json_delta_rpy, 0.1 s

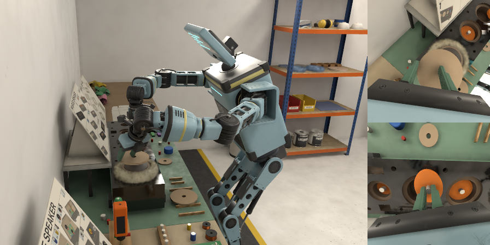R 570 -18 187, -1 0 -100, -26 97 1, 13. L 654 403 259, 28 -44 -85, -86 -50 -2, 50. Base. Camera 731 1609 835, -23 -91 -34, -97 23 3

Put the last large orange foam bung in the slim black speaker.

{"right": {"position": {"x": 9.7, "y": -6.8, "z": -6.8}, "rotation": {"roll": 0.2, "pitch": -0.2, "yaw": 0.0}, "grip": 0.09}, "left": {"grip": 0.39}}
